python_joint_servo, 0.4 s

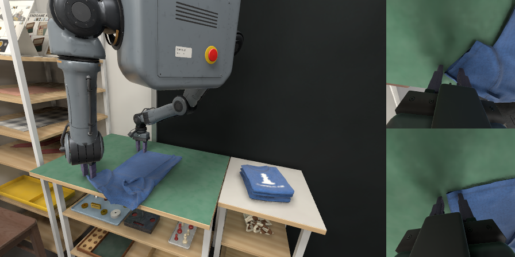R joints 28 -6 -14 43 -5 -71 75, 544 -117 17, 0 0 -100, -83 -56 0, 36. L joints 1 3 -6 80 -17 -80 -33, 423 208 16, 0 0 -100, -83 -56 0, 36. Torso joints 591. Base. Camera -512 340 571, 73 -60 -33, -62 -78 7
right.servo_j([0.490, -0.101, -0.236, 0.743, -0.087, -1.245, 1.309])
right.gripper.move(0.036)
left.servo_j([0.022, 0.050, -0.098, 1.388, -0.294, -1.396, -0.584])
left.gripper.move(0.036)
torso.move(0.591)
base.move(0.000, 0.000, 0.000)

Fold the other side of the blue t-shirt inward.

right.servo_j([0.487, -0.100, -0.237, 0.741, -0.087, -1.240, 1.308])
right.gripper.move(0.029)
left.servo_j([0.020, 0.052, -0.104, 1.380, -0.290, -1.386, -0.582])
left.gripper.move(0.028)
